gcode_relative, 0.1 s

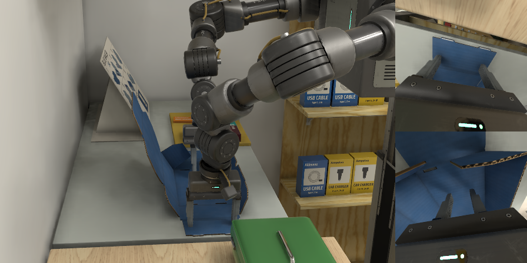R 477 15 911, 1 17 -98, -100 2 -1, 40. L 487 270 896, 0 -17 -98, 100 1 0, 90. Camera 645 1407 1515, -10 -94 -33, -99 10 1

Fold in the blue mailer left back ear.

G4 P0
